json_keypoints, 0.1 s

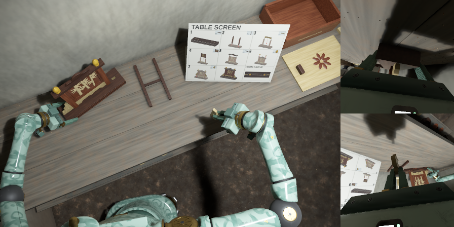R 475 -458 190, 42 49 -76, -75 66 1, 9. L 649 193 20, 34 -62 -71, 87 49 0, 90. Base. Camera 240 -228 1212, 26 -4 -96, -17 -99 0
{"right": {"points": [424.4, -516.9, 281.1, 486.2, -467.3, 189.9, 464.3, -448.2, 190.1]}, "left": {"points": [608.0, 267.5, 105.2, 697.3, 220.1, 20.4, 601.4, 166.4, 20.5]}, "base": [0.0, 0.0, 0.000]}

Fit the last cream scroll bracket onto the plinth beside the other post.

{"right": {"points": [424.0, -517.0, 281.3, 482.4, -464.4, 190.1, 467.4, -451.2, 190.2]}, "left": {"points": [603.4, 271.3, 105.6, 687.3, 219.9, 20.7, 599.7, 172.9, 20.9]}, "base": [0.0, -0.1, 0.000]}
